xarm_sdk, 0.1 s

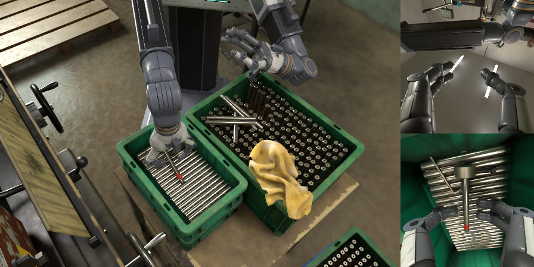R 708 56 878, 2 1 -100, -63 78 0, 28, tips 0 -24 130, 12 22 130, -12 22 130. L 502 182 1105, 26 -83 49, 95 32 5, 50, tips 0 34 146, 12 -33 147, -12 -33 147. Camera 1119 163 1617, -56 -5 -82, -12 99 3
right.set_servo_cartesian([707.7, 56.5, 878.0, -179.8, 1.4, -140.9])
right.set_gripper_position(191)
right.move_thumb(0.0, -23.5, 129.8)
right.move_index(11.5, 21.9, 130.4)
right.move_middle(-11.5, 21.8, 130.4)
left.set_servo_cartesian([501.5, 182.4, 1104.6, 5.4, 60.3, -66.5])
left.set_gripper_position(336)
left.move_thumb(0.0, 33.6, 145.8)
left.move_index(11.5, -33.1, 146.8)
left.move_middle(-11.5, -33.5, 146.9)

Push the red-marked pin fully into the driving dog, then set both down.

right.set_servo_cartesian([706.0, 55.0, 900.6, -179.9, 1.4, -140.9])
right.set_gripper_position(194)
right.move_thumb(0.0, -24.3, 130.2)
right.move_index(11.5, 22.0, 130.3)
right.move_middle(-11.5, 21.9, 130.3)
left.set_servo_cartesian([501.4, 182.5, 1104.6, 5.4, 60.3, -66.5])
left.set_gripper_position(337)
left.move_thumb(0.0, 33.6, 145.9)
left.move_index(11.5, -33.4, 147.1)
left.move_middle(-11.5, -34.0, 147.0)
